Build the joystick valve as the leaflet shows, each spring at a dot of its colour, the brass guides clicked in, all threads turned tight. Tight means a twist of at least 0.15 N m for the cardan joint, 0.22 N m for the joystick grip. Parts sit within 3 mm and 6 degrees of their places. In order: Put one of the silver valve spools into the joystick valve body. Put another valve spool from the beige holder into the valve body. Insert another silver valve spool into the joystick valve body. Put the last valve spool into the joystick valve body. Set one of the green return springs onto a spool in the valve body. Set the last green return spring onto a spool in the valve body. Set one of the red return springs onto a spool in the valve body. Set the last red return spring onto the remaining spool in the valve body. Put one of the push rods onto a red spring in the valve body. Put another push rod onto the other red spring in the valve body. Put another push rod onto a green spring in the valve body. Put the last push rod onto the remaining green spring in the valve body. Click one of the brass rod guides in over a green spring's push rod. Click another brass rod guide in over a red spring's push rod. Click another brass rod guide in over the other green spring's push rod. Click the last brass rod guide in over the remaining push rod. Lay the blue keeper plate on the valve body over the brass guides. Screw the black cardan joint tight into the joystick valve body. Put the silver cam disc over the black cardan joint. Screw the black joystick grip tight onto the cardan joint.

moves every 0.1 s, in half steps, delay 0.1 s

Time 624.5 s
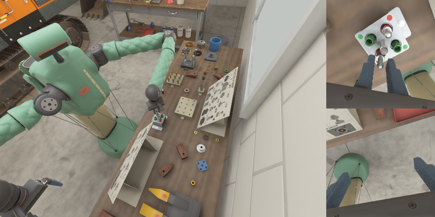C555 R377659254500600500459500409110e253631258 L472718389500600501408500460021e495654512

L512450508500494500500e499474501
L525456512500488500500e497480506
L550478522500476500500e495496518
L571502530500468500503e494508529
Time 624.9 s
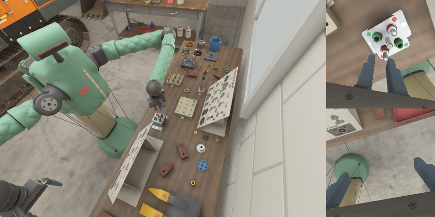C555 R377659254500600500459500409110e253630258 L475709390500600500411500455021e495649514

L583514535499462501500e493512534
L582516533500462500500
L583516535500462500500
L582514533499462499500
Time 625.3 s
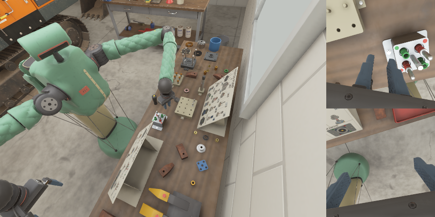C555 R377659254500600500459500409110e253631257 L490712396499600500424500435024e493651522

L586516535499462499500
L583516535500462497500
L585514533501462499500e498506507
L583514535500462500500
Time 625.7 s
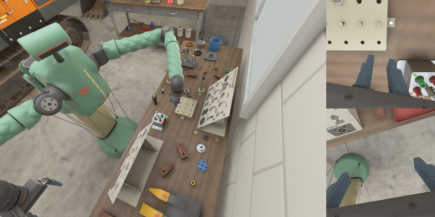C555 R377659254500600500459500409110e253631258 L510716403500600500447500415024e491654528

L582514533499462499500
L585516533499462499500
L584516532500462500500
L577516530500464500500e503508492
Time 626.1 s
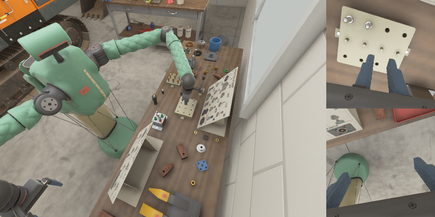C555 R377659254500600500459500409110e253631258 L528720409500600500471500404024e490655530

L558524525500472497500
L537530517500482497500
L517524509
hold
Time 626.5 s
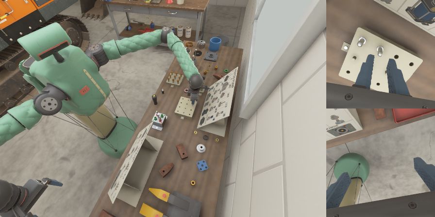C555 R377659254500600500459500409110e253631258 L538725413500600500488500401024e491657530

L500498503
hold
hold
L498504504
L498512504
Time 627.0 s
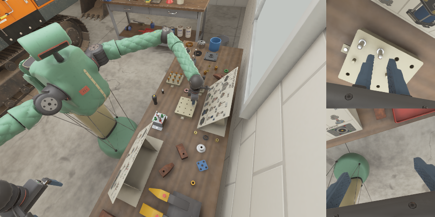C555 R377659254500600500459500409110e253631258 L539726413500600500489500401024e491658530

L498526504
L498534504
L498532504
L500520503
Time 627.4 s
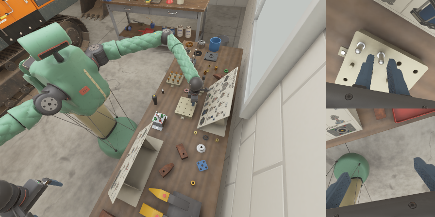C555 R377659254500600500459500409110e253631258 L539732414500600500489500401024e491660530

hold
hold
L499498501
L499498501500500500476
hold
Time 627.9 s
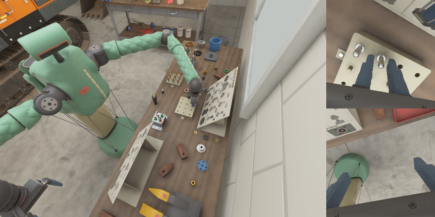C555 R377659254500600500459500409110e253631258 L539734414500600500489500401024e491662530

hold
hold
L498484504
L498458504e502482493
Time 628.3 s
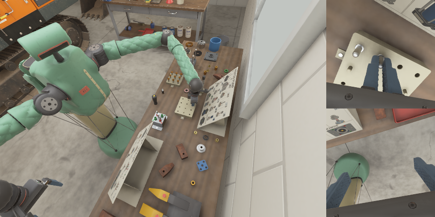C555 R377659254500600500459500409110e253631258 L539734414500600500489500401008e491662530

L490438498500496500500e502472493
L472434490500492500500e503472489
L446448476500488500500
L424462464500482500500
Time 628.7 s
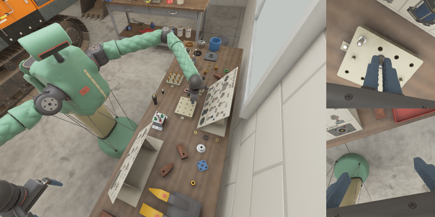C555 R377659254500600500459500409110e253631258 L536724413500600500492500400008e490657531

L404476458500476500500
L399478455499474501500e510492466
L399478455499474501500e510488466
L397478453499474501500e512490459
